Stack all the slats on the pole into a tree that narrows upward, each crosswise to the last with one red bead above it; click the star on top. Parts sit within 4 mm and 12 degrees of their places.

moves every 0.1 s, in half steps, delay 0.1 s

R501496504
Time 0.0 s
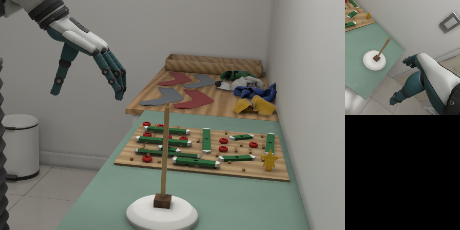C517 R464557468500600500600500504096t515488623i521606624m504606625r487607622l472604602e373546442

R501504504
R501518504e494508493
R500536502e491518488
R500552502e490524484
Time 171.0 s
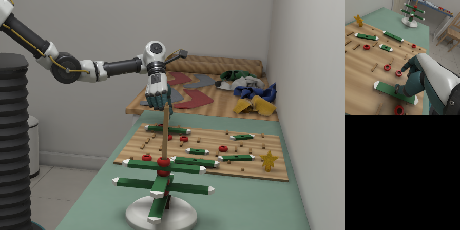C517 R504613636533594495484500401023t515520625i515574626m506544574r490541566l478539559e415581648

R496508526t501507499i500493499m500500499r500500499
R496522534504498499500t501501500i500499500m500500501r500499500
R496532534504498499500t499500500i499500500m500500501
R495540524t500498500m500500501r500500501
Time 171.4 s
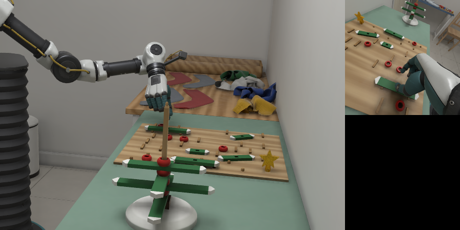C517 R504615640533594496484502401017t515524624i515570625m506543574r490540565l478539559e414580650

R496540511
R497532503
R498522500
R498510500
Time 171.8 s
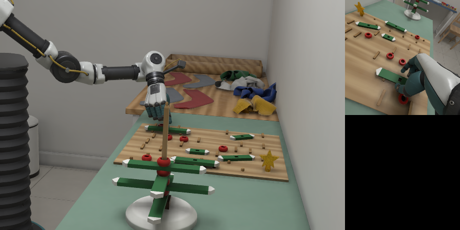C517 R504624643533594497485503401020t515522624i515572625m506543575r490540566l478539559e413580652

hold
hold
hold
Rt500505500i501494500
hold
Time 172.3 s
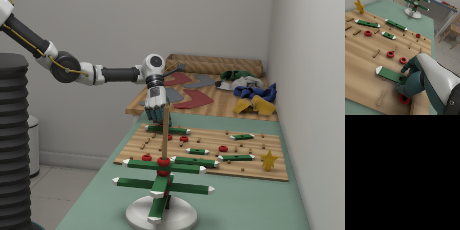C517 R504626643533594497485503401020t515522624i515571626m506543575r490540566l478539559e413581651

Ri500494500
Rt500503500i500495500
Rt500503500i500495500
Rt499503500i500494500
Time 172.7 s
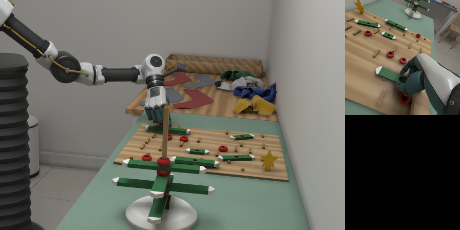C517 R504626643533594497485503401011t515528624i515564626m506543575r490540566l478539559e413581651

Rt499504500i500494500
Rt500502500i501496499
Rt500506498i501493497m500500498r500500498l500500499
Rm500500497r500500497l500500497
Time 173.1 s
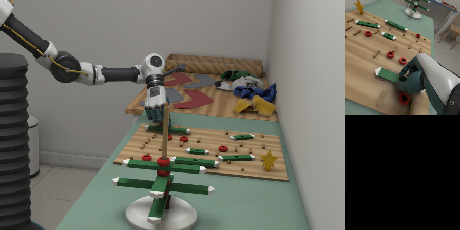C517 R504625643533594497485503401006t515530624i516559626m506543575r490540566l478539559e413581651

Rt500508498i501492498m500500497r500500497
Rt500508498i501492498m500500497r500500497
Rt501509498i502491498m500500497r500500497l501501498
Rt501511497i502490496m500500497r500500497l501501498
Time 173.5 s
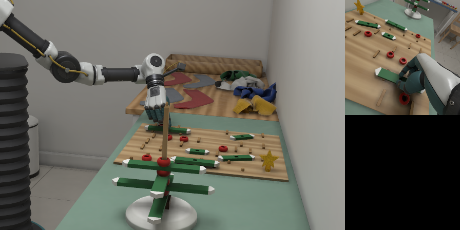C517 R504625643533594497485503401003t515532624i516556625m506544571r490540562l478539556e413580651

Rt501512497i502489496m500500497r500500497l501501498
R498496500t501513496i502488495m500500497l500501498
R498486500t501514496i502487495m500500497r500501498l500501498
R498472500m500500497r500501498l500501498
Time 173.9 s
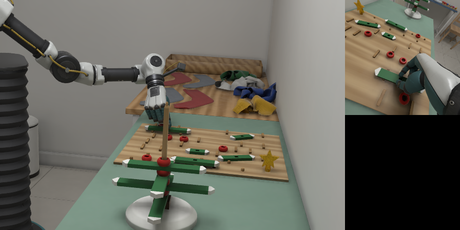C517 R504625643533594498485503401002t516532624i517556625m507544567r490540559l479541553e413580651

R498446499500498498500t500508498i500493498m500500497r500501498l500501498
R497430497500494500500t501506498i500494498m500501498r500501498
R499428486500486500500
R503436477500478500500r499501499
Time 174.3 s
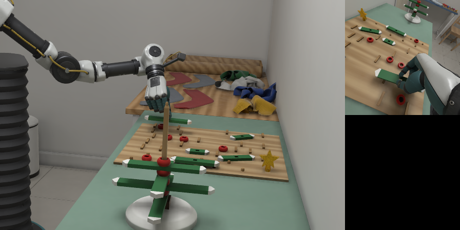C517 R504615642533594499488503401003t515532624i516556625m507544564r490542557l478542551e413581651

R505446468500470500500
R508450463498464500500
R507452461498462499500
R508450463500462498500
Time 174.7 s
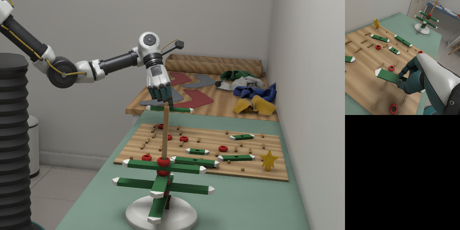C517 R505604636533594506510503401003t515532624i516556625m507545564r490542556l478542551e412584646

R506450464500462498500
R506450464500462498500
R506452464498464500500
R506452464498464500500
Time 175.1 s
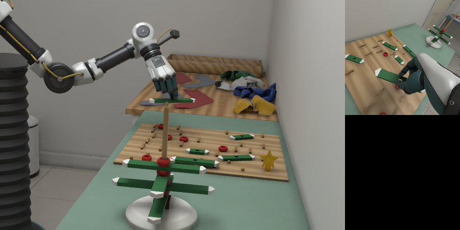C517 R507595628531594514536502407003t515532624i516556625m507545564r490542556l478542551e412587636

R508450463500462500500
R508450463500462498500
R508450463500462498500
R506452466500462498500
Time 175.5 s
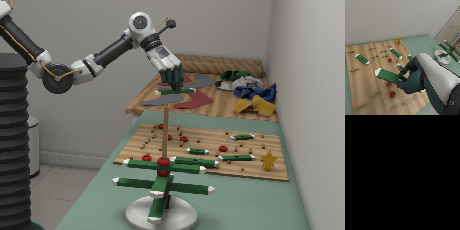C517 R509586621526594521559501419003t515532624i516556625m507545564r490542556l478542551e414585624

R506452466500464500500t501507498
R508452463500464500500
R508450463500462498500
R508448463500462498500
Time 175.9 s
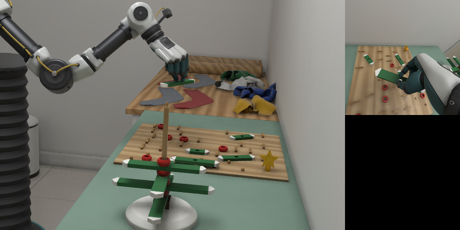C517 R511577613520594527578501438003t515532624i516556625m507545564r490542556l478542551e417580609

R506448466500462500500r500501500
R508450465500462500500
R508452465500462498500
R508450463501464498500t501508498i501493497
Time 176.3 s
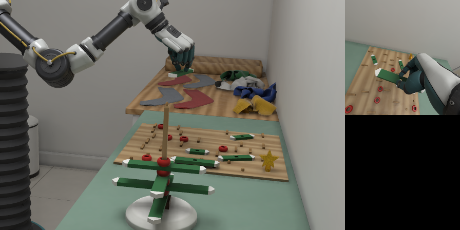C517 R513568606512594531592501461003t515532624i516556625m507545564r490543556l478542551e419571595

R506450464501464498500t501507498
R506450466500462500500i501494498m500500499
R507452468500462498500
R507454470500466498500
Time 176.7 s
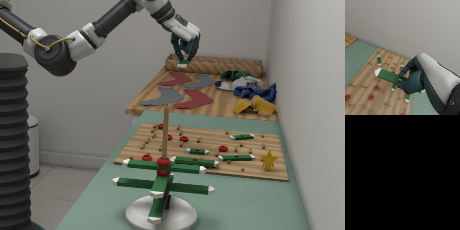C517 R515558599504594534599500487003t515532624i516556625m507545563r490543556l478542551e421561587

R505466476500476500500
R501476485500484500500
R497486495
R496492499500498498500
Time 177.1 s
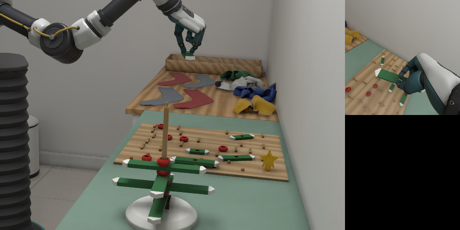C517 R516553594499594534600500503003t515532624i516556625m507545563r490543556l478542551e426552588

Rm500500501
hold
R499496502500500500500
hold
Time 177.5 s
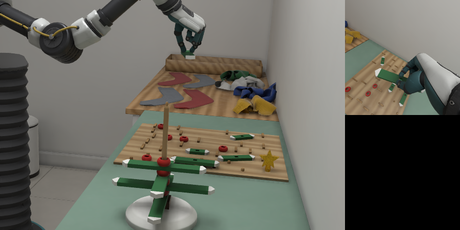C517 R516552594499594534600500503003t515532624i516556625m507545564r490543556l478542551e425552587

hold
R496496501 B500499500
B499495499
B497489497
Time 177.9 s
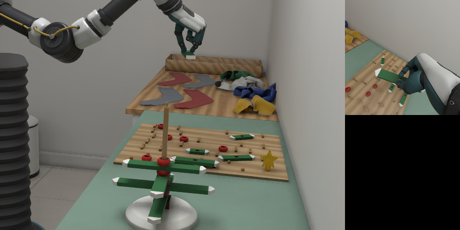C517 R516552594499594534600500503003t515532624i516556625m507545564r490543556l478542551e426551588

B495483495
B493478493
B492473491
B490468490
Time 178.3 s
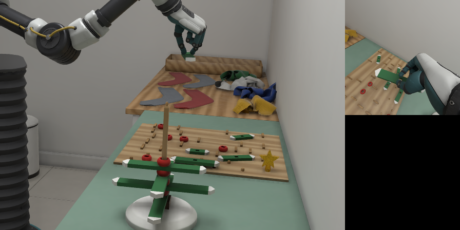C517 R515553583500594534600500502003t515532624i516556625m507545564r490543556l478542551e425551580

B489464489
B488461488
B488458487
B487455487
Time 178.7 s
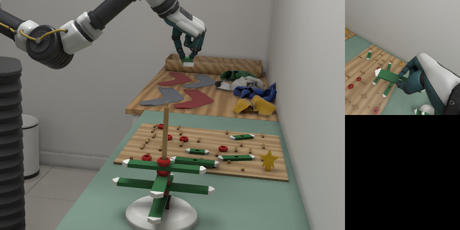C517 R514552562501594534600500498003t515532624i516556625m507545564r490543556l478542551e424551562

B486453486
B485453486
B486454486
B486455486
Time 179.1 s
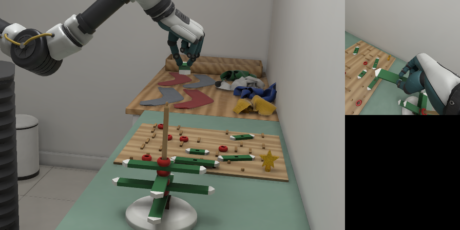C517 R511553534502594534600500495003t515532624i516556625m507545564r490543556l478542551e421551539

B487456486
B487458487
B489461488
B490465490
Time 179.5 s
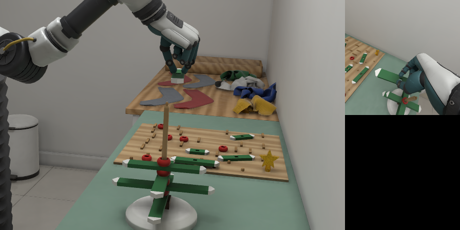C517 R508553509503594534600500491003t515532624i516556625m507545564r490543556l478542551e418551517

B491469491
B492474492
R495494505 B494479493
B495484495
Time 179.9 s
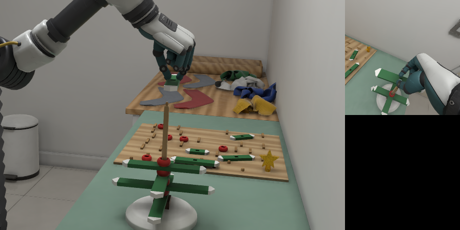C517 R505552492504594534599500488003t515532624i516556625m507545564r490543556l478542551e415551501

B497490497
hold
hold
hold
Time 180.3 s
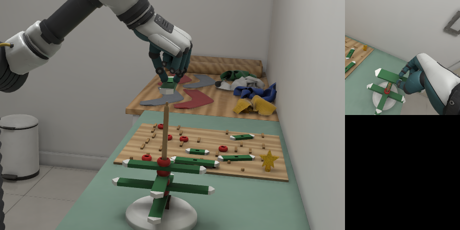C517 R503552487505594534599500487003t515532624i516556625m507545564r490543556l478542551e414552495

hold
hold
hold
hold
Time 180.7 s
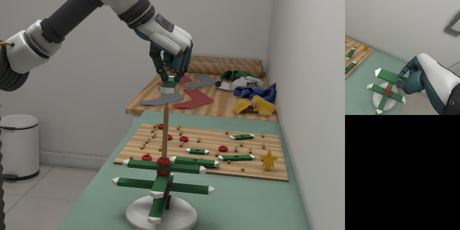C517 R504552487505594534599500487003t515532624i516556625m507545564r490543556l478542551e414551495

hold
hold
R495502513502502501500
R493510522507502503500
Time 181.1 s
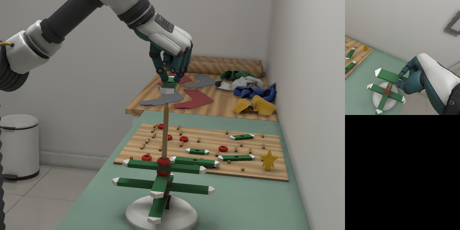C517 R504552487505594534599500487003t515532624i516556625m507545564r490543556l478542551e414551495

R492520527509502504500
R493528524509502504500
R495532515
R496532507
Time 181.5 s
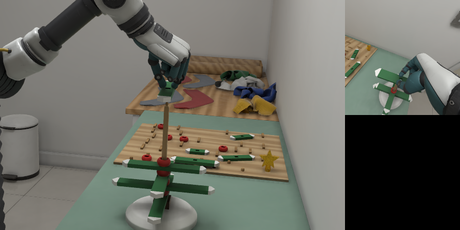C517 R503558492503592539599503486003t515532624i516556625m507545564r490543556l478542551e411555494

R497526503
R497522503
R496518501
R496516501
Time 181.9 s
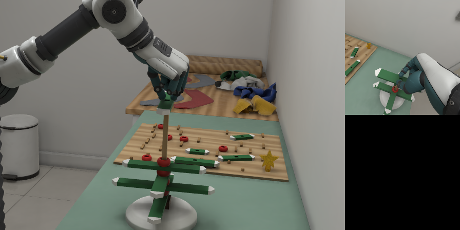C517 R503563492503592540599503486003t515532624i516556625m507545564r490543556l478542551e409558493

hold
R499500502
hold
hold
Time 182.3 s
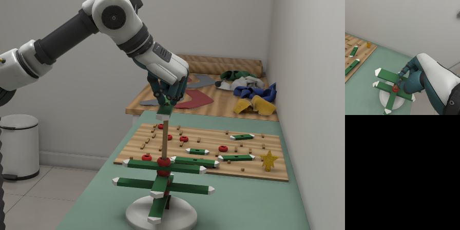C517 R503566492503592540599503486003t515532624i516556625m507545564r490543556l478542551e408559493

hold
R496508501
R496522501
R496544501
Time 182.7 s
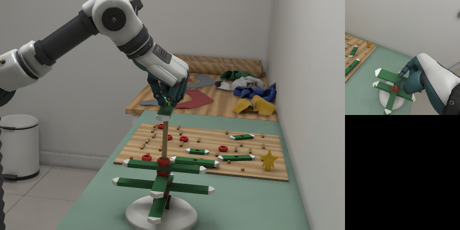C517 R503567492503592539599503486003t515532624i517556625m507545564r490543556l478542551e408559493

R499560502
R499574502
R499576502
R499570502
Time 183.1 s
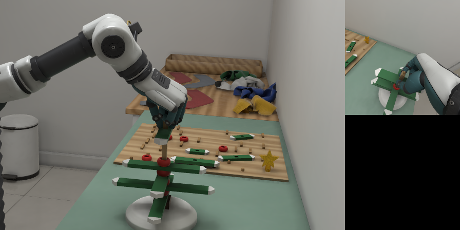C517 R502581492502592540599504486003t516532624i517556625m507545564r490543556l478542551e404564492

R499560502
R498542500
R498524500
R497510503
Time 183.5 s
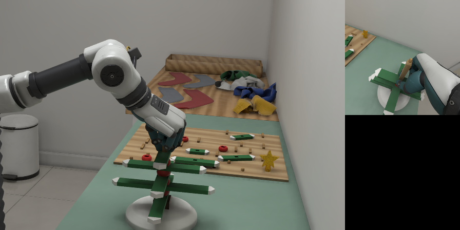C517 R503592492502592540599503486003t516532624i517556625m507545564r490543556l478542551e401569493

hold
hold
hold
Rt500505499i500497499m500500501r500500501l501499501
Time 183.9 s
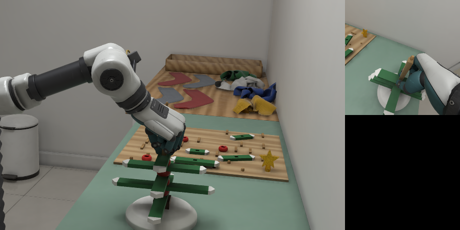C517 R502594492503592540599503486003t515532624i517556625m507545564r490543556l478542551e400569493

Rt500498500i499505500m500501503r500499502
Rt500491500i499514500m500500505r500499505l501497504
Rt500488501i499517501m500499508r500498508l500499504
Rl500499504
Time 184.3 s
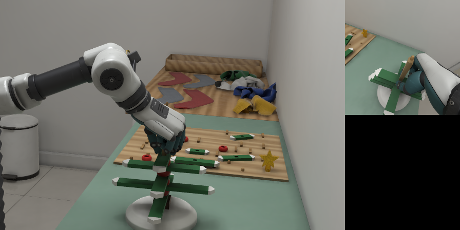C517 R502593492503592539599503486012t515527624i516564625m507545568r490542560l479540554e400569493

Rm500499504
Rm499500503r500500502l500500502
hold
Rl500500502
R498496500
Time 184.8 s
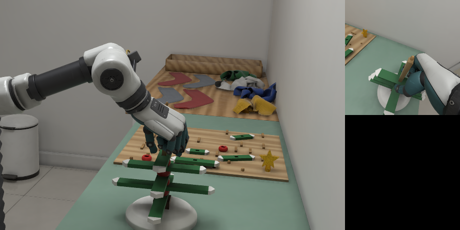C517 R502593492503592540599503486024t515520625i515574626m506544574r490541566l478540558e400569493

hold
Rl501500501
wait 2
R496488499
R497476495
R494462481
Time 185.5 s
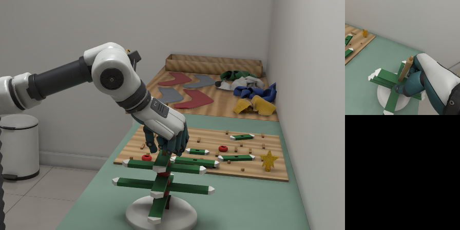C517 R502593492503592540599503486024t515520625i515574626m506544574r490541566l479539560e401569493

R491452459
R488442449
R490430455
R492416475
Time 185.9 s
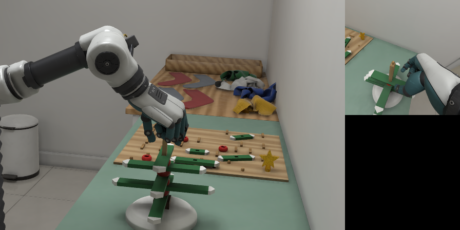C517 R501583484503592540599503486024t515520625i515574626m506544574r490541566l479539560e401563489

R495400497
R493396522498496499500
R490402543498492499500
R488420562498488499500
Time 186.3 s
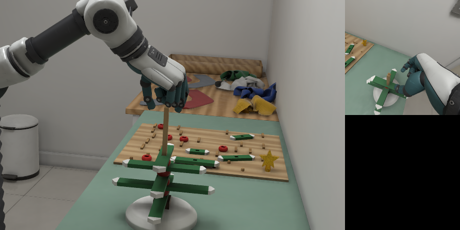C517 R500564484503592539599503487024t515520625i515574626m506544574r490541566l479539560e405556488

R487442575498484499500
R486466571498486499500
R488484556498490500500
R491494533498494500500
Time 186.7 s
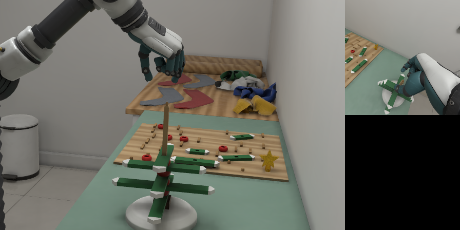C517 R498554498500593537600501496024t515520625i515574626m506544574r490541566l479539560e409555492

R495496513
R497496505
hold
hold
B500501501
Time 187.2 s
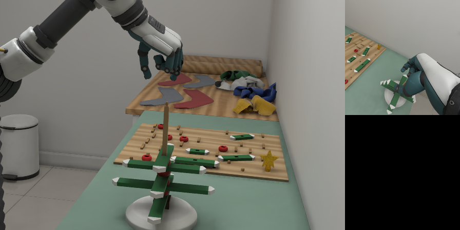C517 R498554500499593537600502498024t515520625i515574626m506544574r490541566l479539560e410557493

B501504508
B504512520
B507521536
B509530550
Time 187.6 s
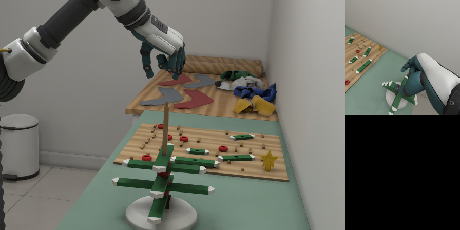C517 R500554505498593537600502501024t515520625i515574626m506544574r490541566l479539560e412557497

B510536562
B512542570
B512544574
B512546576
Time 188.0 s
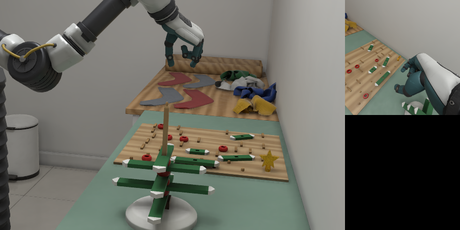C517 R511554550492593536598502517024t515520625i515574626m506544574r490541566l479539560e427557526

B512544575
B511541570
B510536562
B508529550
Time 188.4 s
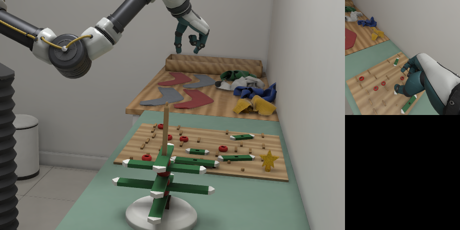C517 R515554607485593533592502538024t515520625i515574626m506544574r490541566l479539560e437556566

B507522537
B504513521
hold
hold
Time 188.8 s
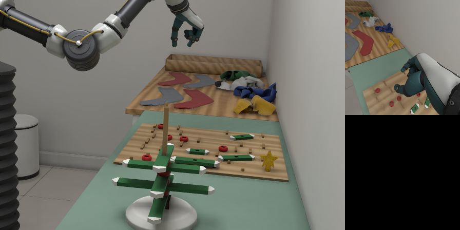C517 R512554638481593531588502548024t515520625i515574626m506544575r490541566l479539560e439556587

hold
hold
hold
hold
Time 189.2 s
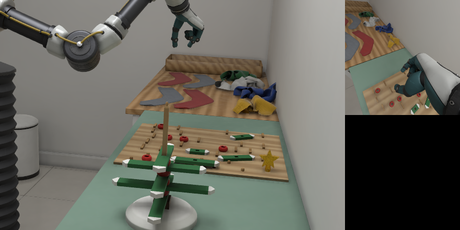C517 R512554637481593532588502548024t515520625i515574626m506544574r490541566l479539560e439556587

hold
hold
hold
hold
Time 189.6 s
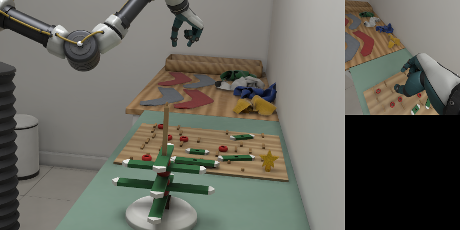C517 R512554638481593531588502548024t515520625i515574626m506544574r490541566l479539560e439557588

R495510503
R490526509500498500500
R485556514500496498500
R482578519500494498500
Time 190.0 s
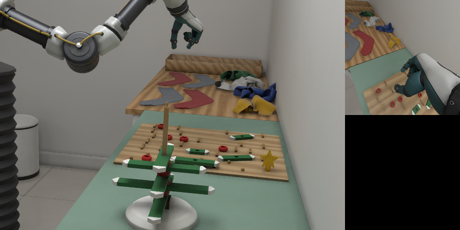C517 R512557638481593531587502549024t515520625i515574626m506544574r490541566l479539560e439558587

R479598523500494498500
R477602526500494498500
R475606526500494498500
R477604526500494498500
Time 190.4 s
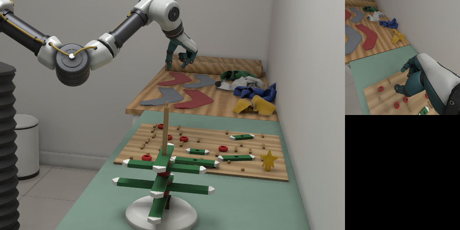C517 R508576642481593530585501552024t515520625i515574626m506544574r490541566l479539560e433567583

R477604526500494498500
R477604526500492498500
R477602524
R481590523500494498500
